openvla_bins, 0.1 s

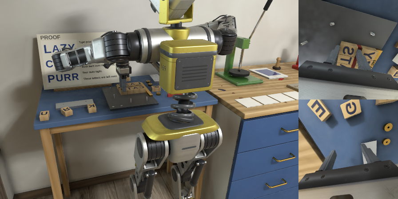R 140 -175 1414, -1 91 40, -97 9 -23, 74. L -139 -63 1235, -1 91 40, -32 -39 87, 49. Base. Camera 490, 1 -91 -41

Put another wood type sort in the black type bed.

128 128 128 128 128 128 171 128 128 128 128 128 128 136 128 128 128
